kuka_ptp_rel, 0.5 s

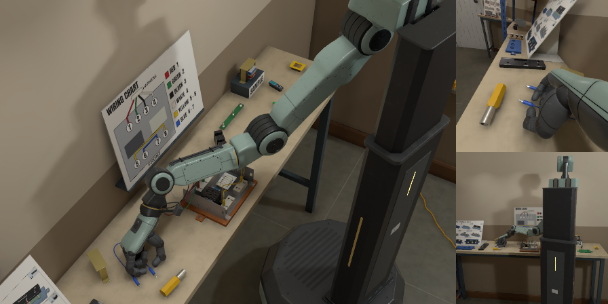R joints -73 40 50 32 -58 -13, 168 735 -2, -42 4 -91, 10 100 0, 8, tips 22 37 128, 23 76 130, 8 53 90, -13 48 79. Torso joints 660. Base. Camera -658 1197 1472, 50 -47 -73, -68 -74 0

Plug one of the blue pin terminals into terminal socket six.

GRIP(0.6)
SET_thumb({thumb_x 0.4, thumb_y 4.0, thumb_z -0.1})
SET_index({index_x 1.5, index_y -8.2, index_z 0.1})
